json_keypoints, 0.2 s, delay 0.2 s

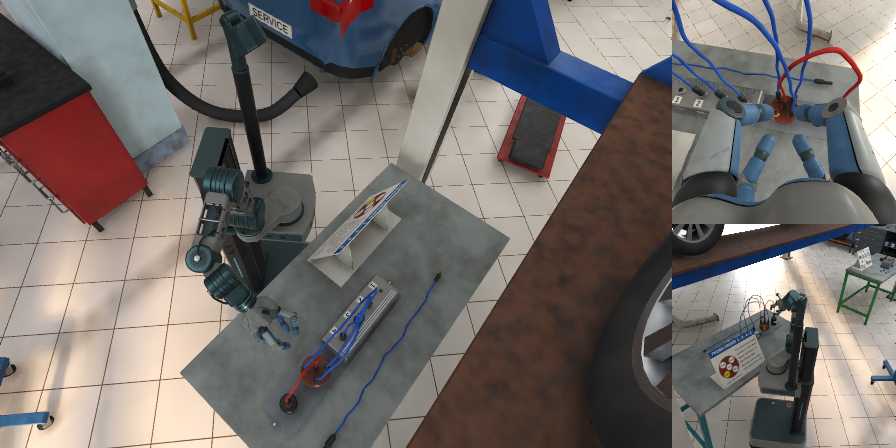R 147 -542 267, 61 -32 -72, -77 -42 -47, 44, tips 0 -32 157, 31 0 157, 0 31 157, -31 0 157. Base. Camera 264 -809 1363, 1 52 -86, 100 6 4
{"arm": {"points": [73.4, -503.6, 353.3, 171.7, -528.2, 281.6, 122.5, -554.9, 251.5], "thumb": [0.0, -31.6, 157.5], "index": [31.2, 0.0, 157.4], "middle": [0.0, 31.0, 157.1], "ring": [-31.0, 0.0, 157.3]}, "base": [0.0, 0.0, 0.000]}

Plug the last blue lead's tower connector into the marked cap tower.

{"arm": {"points": [74.0, -500.3, 368.2, 172.7, -524.1, 296.6, 123.6, -551.3, 266.4], "thumb": [0.0, -31.9, 157.1], "index": [31.1, 0.0, 157.3], "middle": [0.0, 30.9, 157.2], "ring": [-30.9, 0.0, 157.3]}, "base": [0.1, 0.0, 0.000]}
